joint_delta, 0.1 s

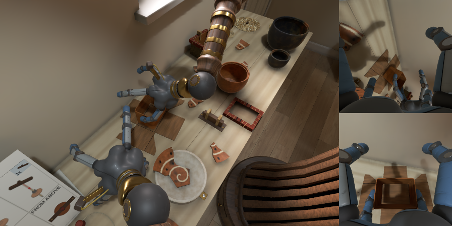R joints 26 82 -119 106 17 -80 -111, 792 -78 156, 81 -14 -57, -52 -63 -58, 169, tips 0 -95 179, 94 0 179, 0 94 179, -95 0 179. L joints 61 77 -110 109 36 -30 -96, 790 188 184, 67 -42 -62, 74 30 60, 185, tips 0 102 179, 146 0 158, 0 -102 179, -146 0 158. Torso joints 412. Base. Camera 546 334 720, 17 -53 -83, -96 -29 -2

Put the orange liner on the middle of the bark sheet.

R500497499497497504501485i501500500m492488501r512508501 L500500500500500500500501i500500500m500500500r500500500 B500500500
